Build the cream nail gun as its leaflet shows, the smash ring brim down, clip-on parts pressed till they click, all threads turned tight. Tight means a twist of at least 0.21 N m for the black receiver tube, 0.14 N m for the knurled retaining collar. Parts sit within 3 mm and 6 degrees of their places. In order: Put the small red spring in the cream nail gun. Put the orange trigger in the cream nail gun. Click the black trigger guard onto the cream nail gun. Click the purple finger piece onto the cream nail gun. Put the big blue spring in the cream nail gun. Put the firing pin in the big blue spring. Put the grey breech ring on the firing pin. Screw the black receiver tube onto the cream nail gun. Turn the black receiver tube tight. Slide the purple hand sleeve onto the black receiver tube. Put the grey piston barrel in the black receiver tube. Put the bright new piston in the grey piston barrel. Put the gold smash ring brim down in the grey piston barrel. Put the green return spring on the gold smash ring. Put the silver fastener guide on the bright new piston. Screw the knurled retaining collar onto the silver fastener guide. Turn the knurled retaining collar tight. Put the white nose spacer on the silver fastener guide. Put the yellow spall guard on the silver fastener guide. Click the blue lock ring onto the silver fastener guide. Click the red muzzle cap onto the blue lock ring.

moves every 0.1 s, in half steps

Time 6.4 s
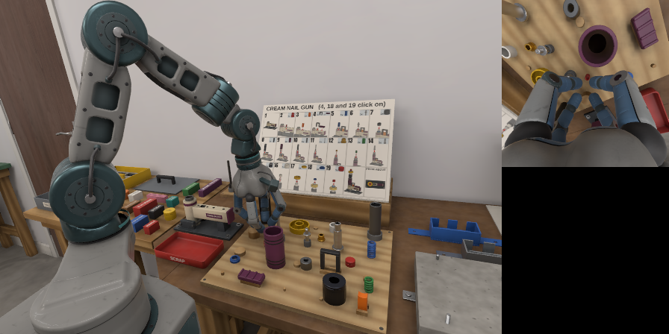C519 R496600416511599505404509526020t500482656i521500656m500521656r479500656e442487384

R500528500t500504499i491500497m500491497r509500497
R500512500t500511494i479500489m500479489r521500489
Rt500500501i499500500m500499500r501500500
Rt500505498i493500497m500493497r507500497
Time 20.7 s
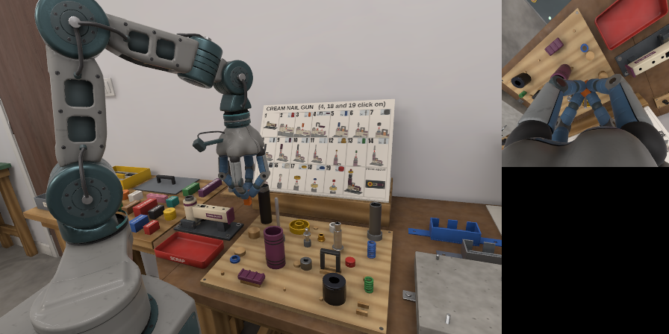C519 R486574414500600500526500596007t500488657i515500657m500515657r485500657e429483377

R426490581
R426492579
R426492579e478510518
R426494579
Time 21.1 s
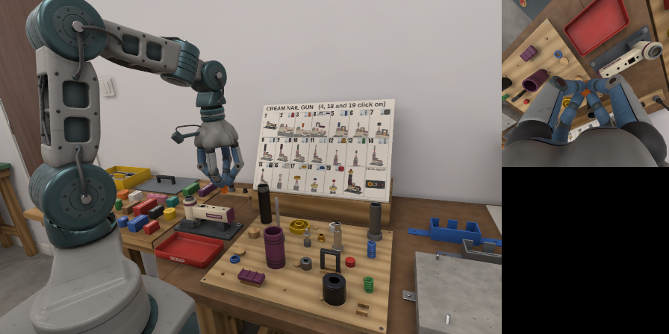C519 R470572431500600499526500596007t500488657i515500657m500515657r485500657e425484380

R424498580
R431502576
R437508568
R448514553
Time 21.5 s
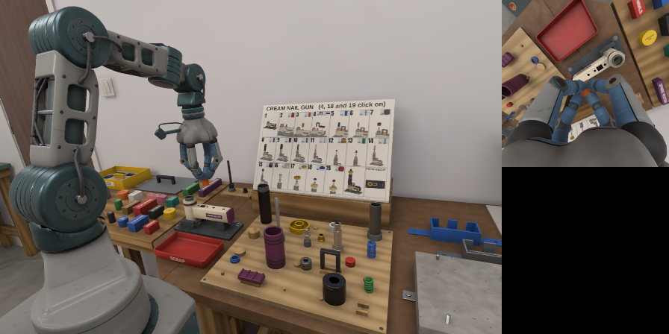C519 R455572447500600499526501596007t500488657i515500657m500515657r485500657e422486386

R465522538
R481526522
R492526510
R499522502
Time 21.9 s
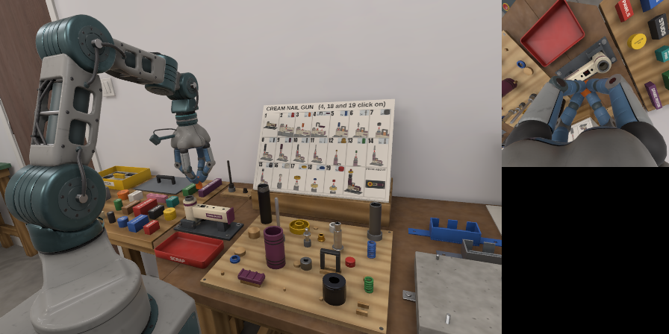C519 R450577453500600500526500597007t500488657i515500657m500515657r485500657e422488391

hold
R501502498500502500500
hold
hold
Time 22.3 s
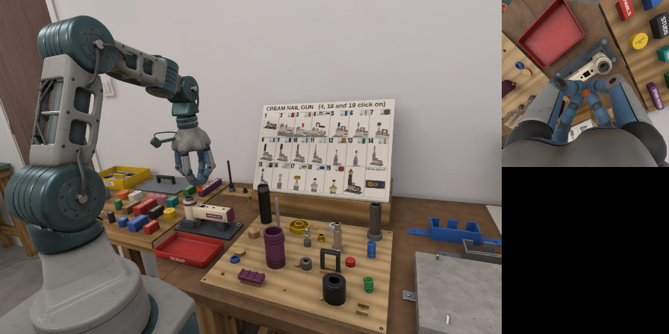C519 R450579453500600500527500596007t500488657i515500657m500515657r485500657e422488391

hold
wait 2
R501518502
R501536502
R499546504500502500500
